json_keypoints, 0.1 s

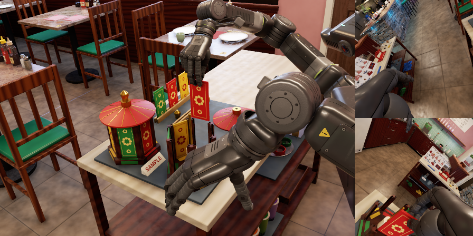R 497 -153 313, 4 13 -99, 35 93 13, 0, tips 15 42 124, 23 54 125, 6 54 125, -11 43 56, -22 42 51. L 410 380 345, 0 0 -100, -100 0 0, 96, tips 15 12 123, 21 -106 124, 4 -106 125, -13 -107 122, -28 -104 102. Base. Camera 360 788 748, 19 -84 -51, -98 -18 -8
{"right": {"points": [491.4, -167.9, 432.2, 493.2, -161.9, 312.0, 500.2, -143.4, 314.7], "thumb": [14.6, 41.8, 123.6], "index": [22.6, 54.4, 125.1], "middle": [6.0, 54.5, 124.8], "ring": [-10.5, 42.9, 55.5], "little": [-22.0, 41.6, 50.6]}, "left": {"points": [409.8, 380.0, 464.6, 352.1, 379.9, 344.4, 468.1, 380.0, 344.7], "thumb": [15.0, 12.0, 123.1], "index": [21.1, -105.6, 124.2], "middle": [4.0, -106.2, 125.3], "ring": [-12.6, -106.9, 121.5], "little": [-28.2, -104.4, 102.2]}, "base": [0.0, 0.0, 0.000]}

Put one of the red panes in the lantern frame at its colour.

{"right": {"points": [491.7, -168.2, 422.2, 493.5, -162.1, 301.9, 500.5, -143.6, 304.6], "thumb": [21.0, 83.8, 95.7], "index": [18.2, 31.1, 112.2], "middle": [4.1, 32.7, 111.1], "ring": [-10.8, 43.1, 55.2], "little": [-21.3, 40.7, 51.4]}, "left": {"points": [409.9, 380.0, 464.6, 352.1, 379.8, 344.5, 468.1, 379.9, 344.7]}, "base": [-0.1, -0.1, 0.000]}
